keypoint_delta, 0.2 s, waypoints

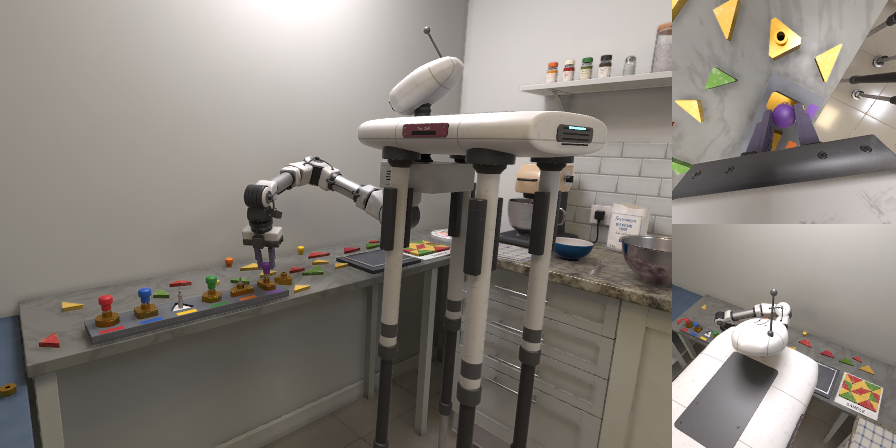R -207 362 1211, 6 97 25, 98 0 -21, 29. Base. Camera 1320, 0 19 98, 100 -2 0

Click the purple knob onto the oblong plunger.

R500511500528500494472500506 B500500500
